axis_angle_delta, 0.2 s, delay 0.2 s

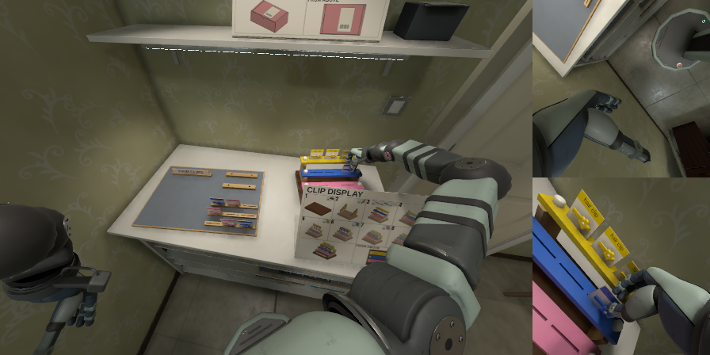R 498 -645 158, 10 -3 -99, 93 -35 11, 14, tips 13 26 104, 20 53 106, 5 52 106, -8 34 55. L 265 248 337, -71 44 -55, -62 0 79, 81, tips 13 10 103, 18 -89 104, 3 -90 105, -11 -90 102. Base. Head -26 47. Camera 125 -37 717, 61 -29 -73, -43 -90 0

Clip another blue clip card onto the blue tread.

right position: 0.3 -0.1 0.1; rotation: -0.36 -0.93 -0.01 6.7; gripper: 1.4; thumb: 0.0 0.0 0.0; index: 0.0 0.0 0.0; middle: 0.0 0.0 0.0; ring: 0.0 -0.1 -0.1
left position: 0.0 0.0 0.0
base: 0.0 0.0 0.0
